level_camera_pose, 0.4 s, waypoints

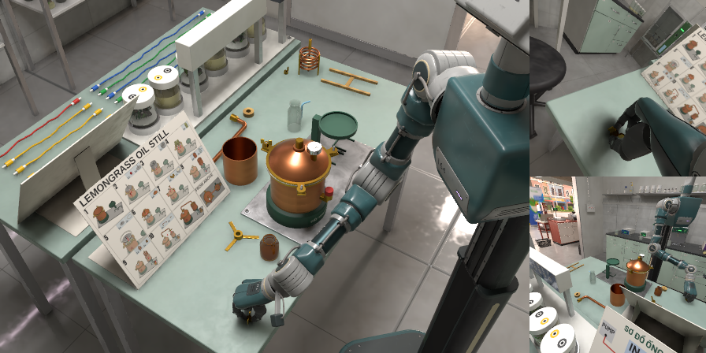R -52 1237 676, 0 100 0, -98 0 18, 2, tips 16 35 123, 16 60 124, 6 44 68, -10 40 60, -21 40 55. Base. Camera 1250, -1 73 69, 100 1 0
R487809419500600500402500518002t500500500i500500500m500500500r500500500l500500500 B500500500

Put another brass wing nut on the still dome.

R487805419500600500402500518000t500507498i501494498m500500495r500501497l500501497
